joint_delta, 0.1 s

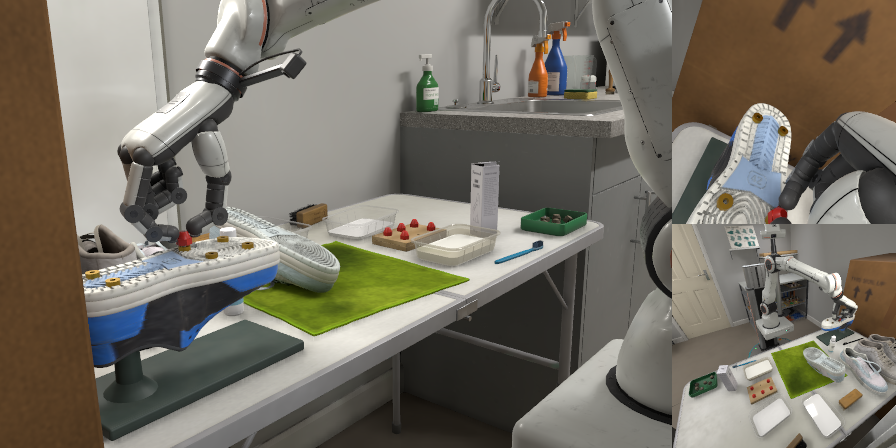R joints -21 14 93 18 68 -91, 557 325 860, -1 -1 -100, 20 98 -1, 2, tips 25 50 154, 26 82 156, 9 64 89, -15 61 79, -31 60 72. Torso joints 282. Base. Camera -112 767 1072, 66 -71 -24, -74 -67 -3

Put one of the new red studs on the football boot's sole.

R480445574498356710498t501506498i501494498m500500500r500500500l501500500 B500500500
